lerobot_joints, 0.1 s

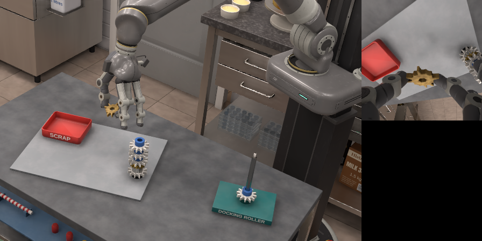R joints 10 37 -13 87 5 54 -139, 703 -188 164, 23 3 -97, -6 100 2, 42, tips 0 -35 176, 30 95 176, 0 30 177, -30 95 176. Torso joints 840. Camera 1533 1015 1154, -56 -60 -57, -78 62 10
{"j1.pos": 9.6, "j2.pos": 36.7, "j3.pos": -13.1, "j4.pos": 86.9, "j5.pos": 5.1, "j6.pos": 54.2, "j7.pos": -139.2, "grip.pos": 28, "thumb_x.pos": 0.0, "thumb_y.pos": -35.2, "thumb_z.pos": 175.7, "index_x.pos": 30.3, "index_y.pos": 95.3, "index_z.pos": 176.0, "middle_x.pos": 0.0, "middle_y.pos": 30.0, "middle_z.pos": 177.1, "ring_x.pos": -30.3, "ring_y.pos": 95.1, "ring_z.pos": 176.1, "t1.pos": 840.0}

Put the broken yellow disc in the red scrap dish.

{"j1.pos": 12.9, "j2.pos": 42.8, "j3.pos": -13.5, "j4.pos": 77.9, "j5.pos": 3.4, "j6.pos": 58.5, "j7.pos": -140.1, "grip.pos": 18, "thumb_x.pos": 0.0, "thumb_y.pos": -25.3, "thumb_z.pos": 173.4, "index_x.pos": 30.3, "index_y.pos": 95.3, "index_z.pos": 175.9, "middle_x.pos": 0.0, "middle_y.pos": 18.1, "middle_z.pos": 173.9, "ring_x.pos": -30.3, "ring_y.pos": 94.9, "ring_z.pos": 176.2, "t1.pos": 840.0}
